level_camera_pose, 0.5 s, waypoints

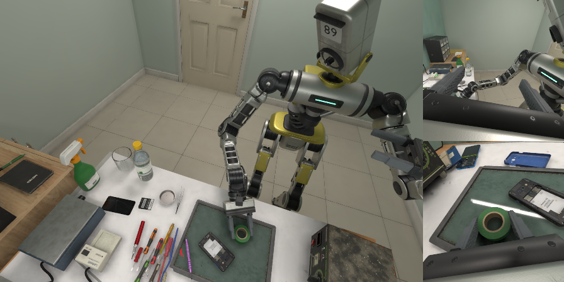R 167 758 253, 14 58 -80, -98 0 -18, 59. L 460 350 349, -83 7 55, 55 13 82, 110. Camera 780, 5 73 68, 100 -7 0
R542689313514558420402500482059 L615588337417507555555513582110

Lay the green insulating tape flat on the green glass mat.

R541689314514559420402500482084
